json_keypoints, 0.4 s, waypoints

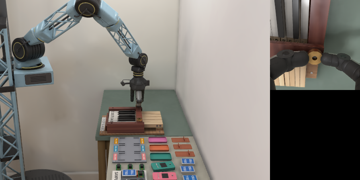R 643 -190 82, 0 0 -100, 26 97 0, 18, tips 0 -22 156, 30 101 174, 0 19 159, -30 95 175. Camera 5 -2009 833, 30 90 -32, 95 -32 0
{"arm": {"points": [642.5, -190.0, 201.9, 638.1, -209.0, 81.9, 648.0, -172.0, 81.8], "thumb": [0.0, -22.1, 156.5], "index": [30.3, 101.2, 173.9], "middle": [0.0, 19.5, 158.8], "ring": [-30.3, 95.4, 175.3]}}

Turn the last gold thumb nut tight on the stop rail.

{"arm": {"points": [641.7, -190.0, 201.4, 639.2, -201.8, 81.4, 645.1, -179.3, 81.3], "thumb": [0.0, -6.0, 147.9], "index": [30.3, 101.5, 173.7], "middle": [0.0, -6.8, 142.7], "ring": [-30.3, 95.0, 175.5]}}
